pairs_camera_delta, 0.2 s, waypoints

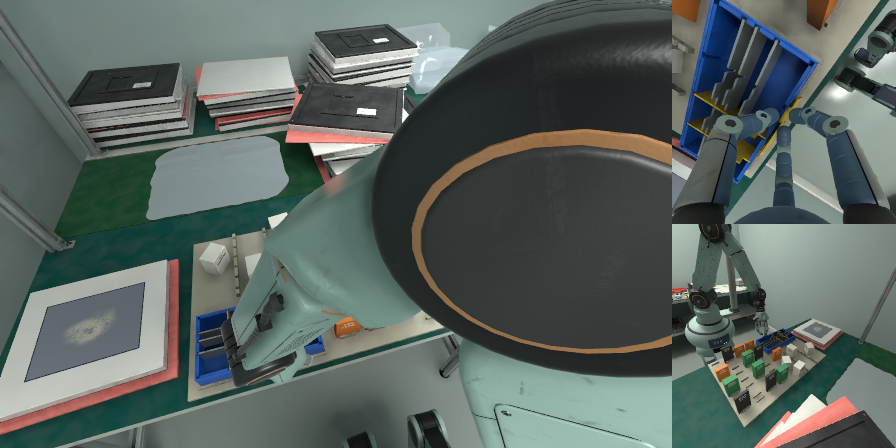R -97 253 592, -1 43 90, 27 87 -41, 15, tips 0 -16 147, 13 8 147, -13 8 147. Base. Camera 1437, 0 -66 -75

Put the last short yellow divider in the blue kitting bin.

position x=+0 y=+4 z=+5 grip=+1 thumb thumb_x=+0 thumb_y=+0 thumb_z=+0 index index_x=+0 index_y=+0 index_z=+0 middle middle_x=-1 middle_y=+0 middle_z=+0 | base forward=+0 left=+0 turn_left=+0.0
